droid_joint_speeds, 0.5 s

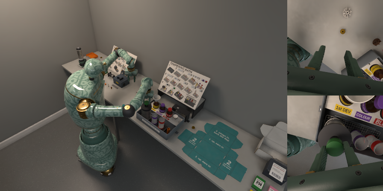R joints 106 12 -80 80 -133 127 127, 534 -31 1005, 0 -1 -100, 97 -24 0, 38. L joints 127 60 -96 126 149 -118 3, 398 249 1032, 0 0 -100, 98 -22 0, 46. Torso joints 252. Base. Camera 492 -1103 2008, 1 76 -65, 100 -1 0

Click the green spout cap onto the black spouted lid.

[-0.08, 0.02, -0.01, 0.03, -0.03, -0.06, 0.04, 0.99, 0.00, 0.00, 0.00, 0.00, 0.00, 0.00, 0.00, 0.59, 0.000, 0.000, 0.000, 0.000]
